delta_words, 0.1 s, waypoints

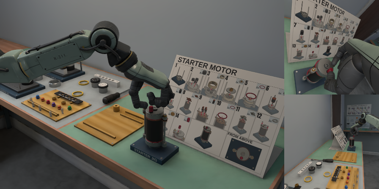R 26 415 783, 1 100 2, 100 -1 9, 10, tips 22 36 129, 24 76 131, 8 53 89, -13 48 79. Base. Camera 580, 0 42 91, 100 1 0

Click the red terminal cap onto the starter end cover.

R left 1 up 10 tipaway 0 close 1t500499500i500500500m500500500r500500499 B500500500
